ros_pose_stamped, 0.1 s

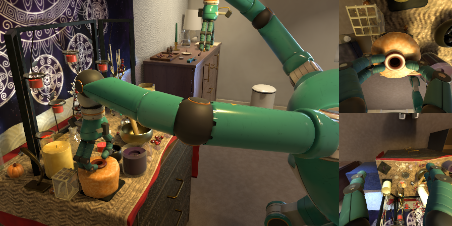R 487 -227 354, 0 0 -100, 0 100 0, 126, tips 0 -75 146, 12 74 147, -12 74 147. L 677 313 86, 0 1 -100, -11 -99 -1, 39, tips 0 28 129, 12 -27 130, -12 -28 130. Camera 284 867 517, 29 -88 -39, -95 -32 1
right_pose: {position: {x: 0.4874, y: -0.2271, z: 0.3538}, orientation: {x: 0.000, y: 1.000, z: 0.000, w: 0.001}}
right_gripper: {position: 0.1261}
right_thumb: {thumb_x: 0.0000, thumb_y: -0.0749, thumb_z: 0.1456}
right_index: {index_x: 0.0115, index_y: 0.0736, index_z: 0.1467}
right_middle: {middle_x: -0.0115, middle_y: 0.0736, middle_z: 0.1467}
left_pose: {position: {x: 0.6770, y: 0.3133, z: 0.0859}, orientation: {x: -0.999, y: 0.053, z: 0.000, w: 0.004}}
left_gripper: {position: 0.0387}
left_thumb: {thumb_x: 0.0000, thumb_y: 0.0283, thumb_z: 0.1294}
left_index: {index_x: 0.0115, index_y: -0.0273, index_z: 0.1301}
left_middle: {middle_x: -0.0115, middle_y: -0.0278, middle_z: 0.1305}

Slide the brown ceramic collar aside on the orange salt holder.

right_pose: {position: {x: 0.4875, y: -0.2270, z: 0.3538}, orientation: {x: 0.000, y: 1.000, z: 0.000, w: 0.001}}
left_pose: {position: {x: 0.6731, y: 0.3139, z: 0.0930}, orientation: {x: -0.999, y: 0.053, z: 0.000, w: 0.004}}
left_gripper: {position: 0.0240}
left_thumb: {thumb_x: 0.0000, thumb_y: 0.0252, thumb_z: 0.1283}
left_index: {index_x: 0.0115, index_y: -0.0256, index_z: 0.1292}
left_middle: {middle_x: -0.0115, middle_y: -0.0253, middle_z: 0.1295}
